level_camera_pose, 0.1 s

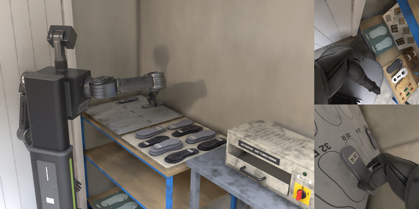R -24 899 2341, 28 94 19, -58 0 81, 28, tips 13 11 104, 13 66 105, 6 38 53, -8 35 47, -18 35 43. L -482 1334 2039, 82 48 -31, 20 -75 -63, 81, tips 13 10 103, 18 -89 104, 3 -90 105, -10 -90 102, -24 -88 86. Base. Camera 1804, 0 36 93, 100 0 0
R494725835528594519442500581028t500500500i500500500m500500500r500500500l500500500 L380834760582548469520425437081t500500500i500500500m500500500r500500500l500500500 B500500500

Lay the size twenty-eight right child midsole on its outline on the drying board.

R485725846528594520441500581013t500515498i501485498
